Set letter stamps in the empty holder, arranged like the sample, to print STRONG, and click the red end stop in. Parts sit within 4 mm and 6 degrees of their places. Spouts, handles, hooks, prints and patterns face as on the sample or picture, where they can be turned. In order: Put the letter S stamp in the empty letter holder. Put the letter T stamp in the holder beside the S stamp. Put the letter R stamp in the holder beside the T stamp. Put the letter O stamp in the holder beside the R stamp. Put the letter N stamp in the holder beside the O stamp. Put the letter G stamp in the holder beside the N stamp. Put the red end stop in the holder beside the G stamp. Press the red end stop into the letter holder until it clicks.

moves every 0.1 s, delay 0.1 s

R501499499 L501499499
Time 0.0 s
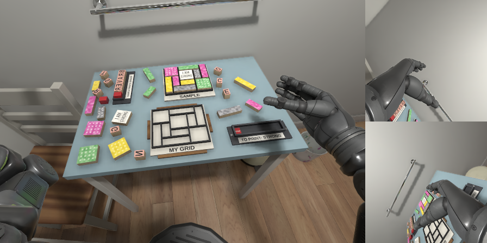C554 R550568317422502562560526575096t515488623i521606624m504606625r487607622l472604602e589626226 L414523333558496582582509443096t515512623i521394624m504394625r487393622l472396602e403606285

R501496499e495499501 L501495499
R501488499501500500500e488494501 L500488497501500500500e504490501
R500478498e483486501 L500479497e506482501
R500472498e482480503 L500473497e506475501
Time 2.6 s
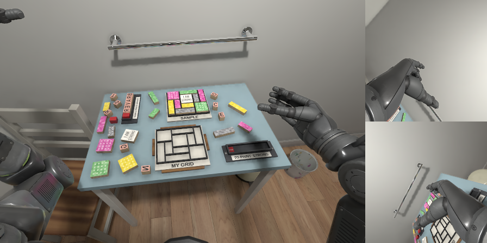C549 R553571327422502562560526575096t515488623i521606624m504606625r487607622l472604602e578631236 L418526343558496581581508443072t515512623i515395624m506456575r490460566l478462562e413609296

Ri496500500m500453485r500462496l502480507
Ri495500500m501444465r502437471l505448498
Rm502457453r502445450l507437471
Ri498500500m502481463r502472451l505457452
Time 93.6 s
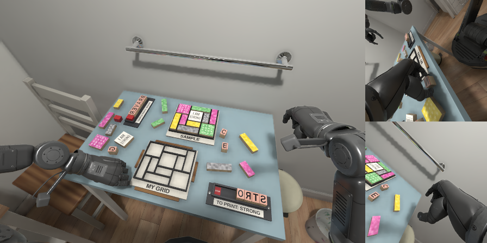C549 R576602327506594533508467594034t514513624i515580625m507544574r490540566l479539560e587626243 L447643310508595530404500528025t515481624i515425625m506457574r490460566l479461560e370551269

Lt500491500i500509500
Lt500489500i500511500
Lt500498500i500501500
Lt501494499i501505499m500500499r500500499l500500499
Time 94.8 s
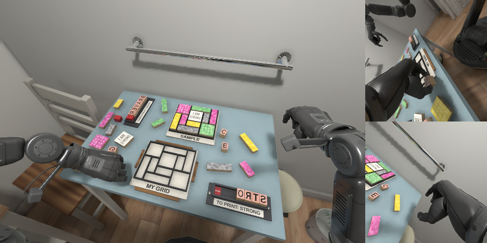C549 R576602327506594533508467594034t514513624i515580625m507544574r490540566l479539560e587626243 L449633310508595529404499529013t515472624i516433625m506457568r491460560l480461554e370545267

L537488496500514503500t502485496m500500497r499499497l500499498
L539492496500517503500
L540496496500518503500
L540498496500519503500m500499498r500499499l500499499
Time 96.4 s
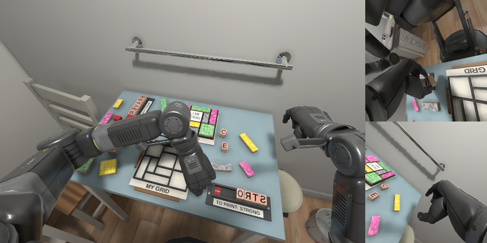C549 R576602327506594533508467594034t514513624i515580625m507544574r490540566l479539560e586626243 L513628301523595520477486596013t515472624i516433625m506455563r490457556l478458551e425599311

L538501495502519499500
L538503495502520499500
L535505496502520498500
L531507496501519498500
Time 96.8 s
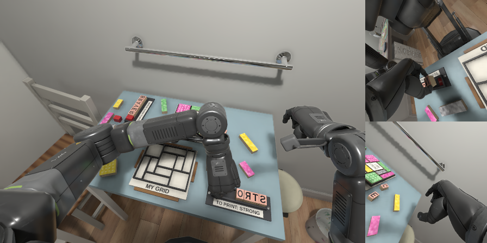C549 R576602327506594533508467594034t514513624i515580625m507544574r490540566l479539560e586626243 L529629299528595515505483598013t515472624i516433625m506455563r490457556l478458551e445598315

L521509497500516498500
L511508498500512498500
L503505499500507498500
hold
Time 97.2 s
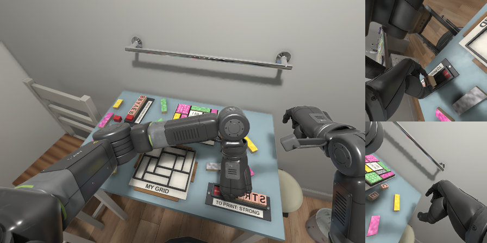C549 R576602327506594533508467594034t514513624i515580625m507544574r490540566l479539560e586626243 L537633298533594509525482595013t515472624i516433625m506455563r490457556l478458551e456598315

hold
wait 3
L499499500
L498499500
hold
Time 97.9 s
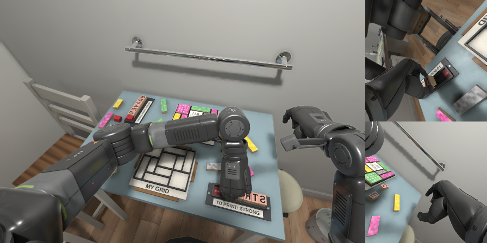C549 R576602327506594533508467594034t514513624i515580625m507544574r490540566l479539560e586626243 L537633298534594508525482595013t515472624i516433625m506455563r490457556l478458551e457598315

hold
hold
L499505500499500499500
L498511500498500498500
L498513499
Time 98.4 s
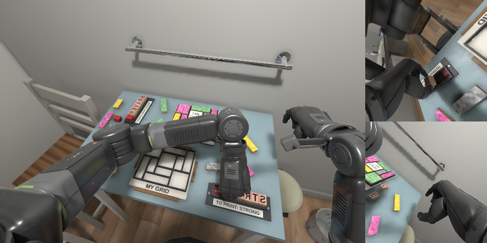C549 R576602327506594533508467594034t514513624i515580625m507544574r490540566l479539560e586626243 L537635298535593507525483595013t515472624i516433625m506455563r490457556l478458551e456598315

L499509499
L500506499
L500504499
L499502498499500500500
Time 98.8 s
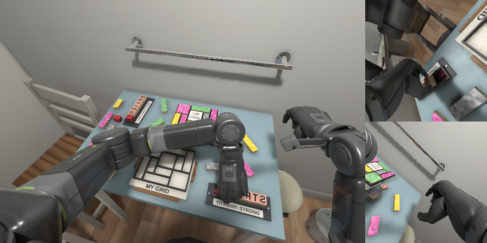C549 R576602327506594533508467594034t514513624i515580625m507544574r490540566l479539560e586626243 L537639298536593507525484595013t515472624i516433625m506455563r490457556l478458551e455601314

L498501498497500501500
L499501501492500502500
L500502503488500503500
L502503503489500502500
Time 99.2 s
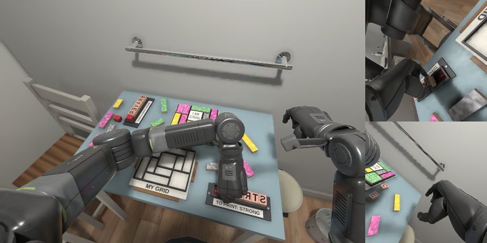C549 R576602327506594533508467594034t514513624i515580625m507544574r490540566l479539560e586626243 L537640298534594499525492596013t515473624i516433625m506455563r490457556l478458551e455601313

L502503501493500502500
L503502500497500501500
L502501499
L501500499
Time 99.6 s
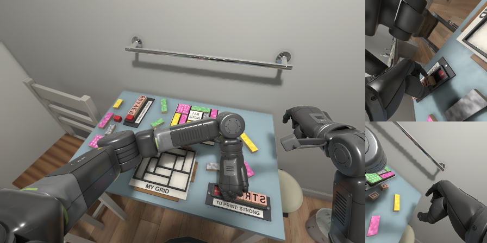C549 R576602327506594533508467594034t514513624i515580625m507544574r490540566l479539560e586626243 L538641299531594491525501597013t515473624i516433625m506455563r490457556l478458551e458602312

hold
hold
Lt501492498i500508498
Lt500501500i500501500
L500500500i500499500
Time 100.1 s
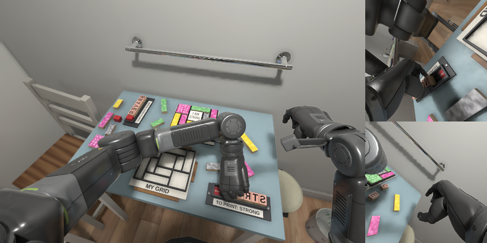C549 R576602327506594533508467594034t514513624i515580625m507544574r490540566l479539560e586626243 L538641298531595491525501597014t515473624i515433625m506455563r490457556l478458551e459602312

Lt500501500i501498500
L499499499t500501500i500498500
Lt500503500i500497500
L499498499t500510500i500492500m500501504r500502504l500501503
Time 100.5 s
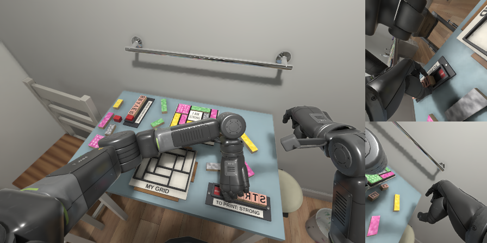C549 R576602327506594533508467594034t514513624i515580625m507544574r490540566l479539560e586626243 L538641298531595491525501597017t515475624i516430625m506455563r490457556l478458551e459602312

L499496500t500511500i500490500m500501507
L499491500t500509500m500501509r500502507l501502506
L498486500i499496500l500501503e499493506
L493479501m500500504l500500503e494487510
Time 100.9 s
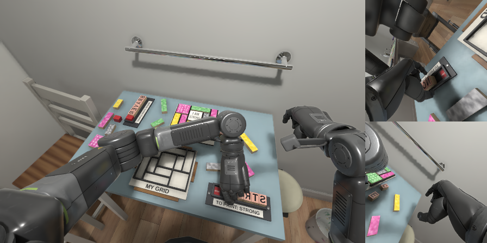C549 R576602327506594533508467594034t514513624i515580625m507544574r490540566l479539560e586626243 L538639299531594491525501597032t515486624i516421625m506457571r490459561l478460555e459601312

L486474504m500500502r500500502l500500502e485481514
L475475508501496500500r500500502e472482513
L467483511502491500500m500500501r500500502
L461489512503485501500r500500502l500500501
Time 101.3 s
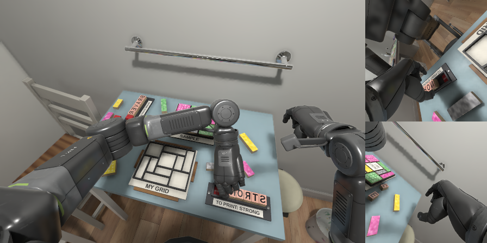C549 R576602327506594533508467594034t514513624i515580625m507544574r490540566l479539560e586626243 L531630301532595493522500598033t515487624i515420625m506457573r490459564l478460558e453595317

L461494512503482501500
L461497512503480502500
L461499512503480502500l501501501
L461499512503481502500e453500485
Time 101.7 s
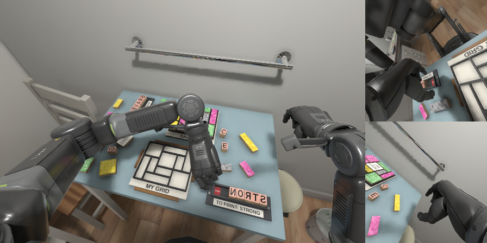C549 R576602327506594533508467594034t514513624i515580625m507544574r490540566l479539560e586626243 L515628307530595506496495600033t515487624i515420625m506457574r490459566l478460559e433594316

L461500513502481501500
L462499513501481501500
L462499513501481501500
L462499513501481501500
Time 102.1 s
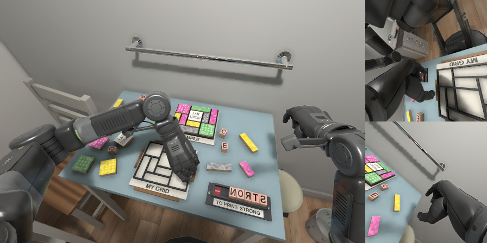C549 R576602327506594533508467594034t514513624i515580625m507544574r490540566l479539560e586626243 L499628313525595516469492595033t515487624i515420625m506457574r490459566l479461559e414593310

L462500513501481501500
L462499513500481501500
L462499513500482501500
L462499513500482500500
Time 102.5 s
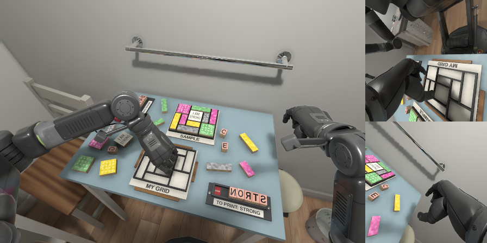C549 R576602327506594533508467594034t514513624i515580625m507544574r490540566l479539560e586626243 L483628319519596523444491582033t515487624i515420625m506457574r490459566l479461559e397587300

L463500513500482500500
L462500514500481500500
L463499513500482499500
L462499514501482499500
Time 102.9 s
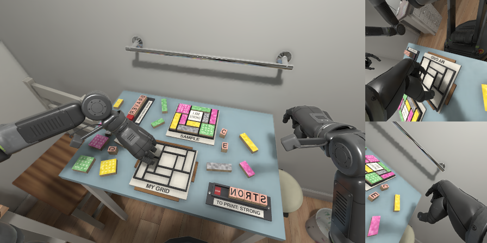C549 R576602327506594533508467594034t514513624i515580625m507544574r490540566l479539560e587626243 L467628325513596527425492565033t515487624i515420625m506457574r490459566l479461559e384579289

L462499514501481499500
L462499514501481500500
L463500514500482500500
L463502514500482499500
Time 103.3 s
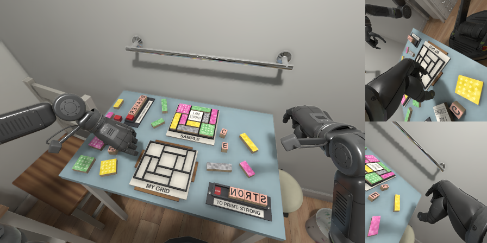C549 R576602327506594533508467594034t514513624i515580625m507544574r490540566l479539560e587626243 L451628331506595530410492543033t515487624i515420625m506457574r490459566l479461559e375567279

L464504514501481499500
L468508511501482500500
L473511510501482500500
L483512506500485500500
